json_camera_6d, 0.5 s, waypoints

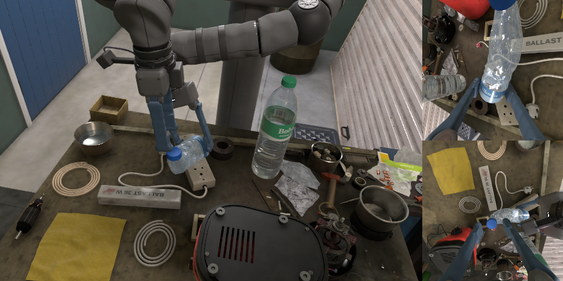R -89 -14 663, 4 76 65, 6 -65 76, 50. L -39 17 838, 32 87 38, -92 19 35, 56. Camera 648, 9 -75 -65
{"right": {"position": [-0.089, -0.014, 0.663], "rotation": [-0.997, -0.013, 0.074, 0.064, -0.646, 0.760], "gripper": 0.050}, "left": {"position": [-0.039, 0.017, 0.838], "rotation": [-0.229, 0.462, -0.857, -0.918, 0.191, 0.348], "gripper": 0.056}}

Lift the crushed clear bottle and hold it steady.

{"right": {"position": [-0.089, -0.011, 0.664], "rotation": [-0.997, -0.012, 0.073, 0.064, -0.646, 0.761], "gripper": 0.050}, "left": {"position": [-0.043, 0.017, 0.839], "rotation": [-0.254, 0.456, -0.853, -0.910, 0.186, 0.370], "gripper": 0.048}}
